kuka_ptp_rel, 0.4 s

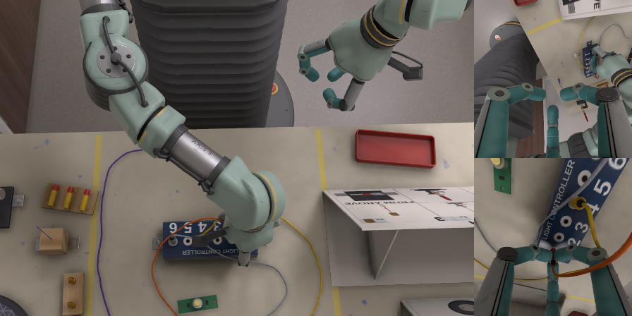R joints 85 -7 -99 46 -117 96 34, 587 63 47, -1 0 -100, -99 16 1, 7, tips 0 -10 131, 9 6 133, -12 7 133. L joints 93 53 -65 121 -105 114 45, 397 183 284, 0 -34 -94, 98 17 -6, 25, tips 0 20 132, 18 -11 132, -18 -10 133. Torso joints 368. Base. Camera 840 8 1055, -38 4 -92, 3 100 3

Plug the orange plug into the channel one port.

R: PTP_REL {A1 -0.44, A2 -0.13, A3 -0.08, A4 -0.35, A5 -0.09, A6 -0.39, A7 0.00}
R: GRIP(0.0)
R: SET_thumb({thumb_x 0.0, thumb_y -18.2, thumb_z 14.5})
R: SET_index({index_x 23.9, index_y 14.8, index_z 27.2})
R: SET_middle({middle_x -26.0, middle_y 15.7, middle_z 27.4})
L: GRIP(25.0)
